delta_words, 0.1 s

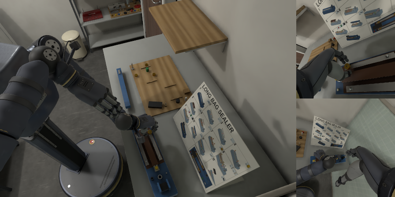R -192 493 348, 0 100 0, 95 0 -30, 96, tips 15 -12 123, 21 106 124, 4 106 125, -13 107 122, -28 104 102. L -59 840 412, 0 100 -1, -82 0 -57, 30, tips 15 -24 124, 23 -70 126, 6 -69 125, -10 -40 66, -21 -39 60. Camera 931, -6 80 60, 100 8 0

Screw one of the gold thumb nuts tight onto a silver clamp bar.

R right 0 L right 0 close 11t500494500i500506500m500505500r500501500l500500500
